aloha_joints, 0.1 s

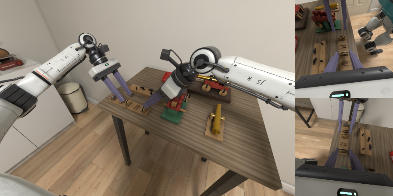R joints 92 9 -85 80 -80 59 -14, 495 162 70, 7 61 -79, 99 -12 0, 45. L joints 68 53 -47 73 -72 102 -74, 503 285 56, -7 -61 -79, -99 12 0, 45. Torso joints 205. Base. Head 22 39. Camera 149 32 385, 72 29 -63, 37 -93 0
[1.186, 0.929, -0.821, 1.282, -1.260, 1.783, -1.295, 0.35, 1.609, 0.160, -1.480, 1.395, -1.401, 1.029, -0.246, 0.35, 0.205, 0.000, 0.000, 0.000, 0.384, 0.682]

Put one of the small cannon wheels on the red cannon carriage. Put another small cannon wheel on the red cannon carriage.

[1.188, 0.928, -0.825, 1.280, -1.264, 1.787, -1.296, 0.35, 1.594, 0.138, -1.500, 1.395, -1.423, 1.012, -0.226, 0.35, 0.205, 0.000, 0.000, 0.000, 0.385, 0.682]
